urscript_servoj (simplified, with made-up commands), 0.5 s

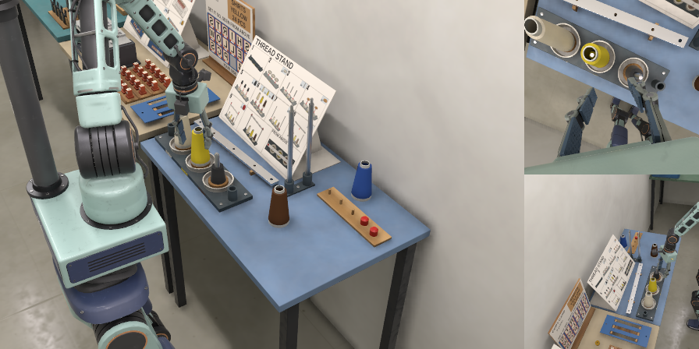R joints -73 34 -33 122 43 26 -35, 343 318 160, 11 10 -99, 69 -73 0, 64. Torso joints 438. Base. Camera -187 -1024 1151, 38 69 -62, 87 -49 0
servoj([-1.2810, 0.5935, -0.5700, 2.1281, 0.7434, 0.4480, -0.6080])
rq_move(137)
set_torso([0.438])
set_base([0.000, 0.000, 0.0000])

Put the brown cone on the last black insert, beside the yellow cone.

servoj([-1.0153, 0.5884, -0.5865, 2.1582, 0.7218, 0.5079, -0.8769])
